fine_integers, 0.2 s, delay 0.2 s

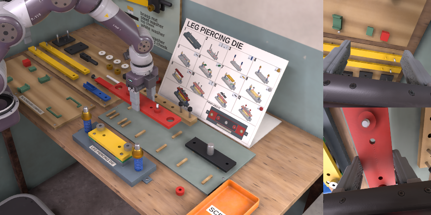R 448 -390 113, 0 0 -100, 100 -1 0, 56. L 370 217 157, 1 0 -100, 0 100 0, 94. Base. Camera -284 -1207 934, 56 56 -61, 71 -71 0
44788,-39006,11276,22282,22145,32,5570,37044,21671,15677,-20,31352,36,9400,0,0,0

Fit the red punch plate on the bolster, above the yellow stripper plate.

36638,-40156,15742,22335,22160,-8,4545,37065,21670,15674,-19,31347,23,9400,6,-2,-1
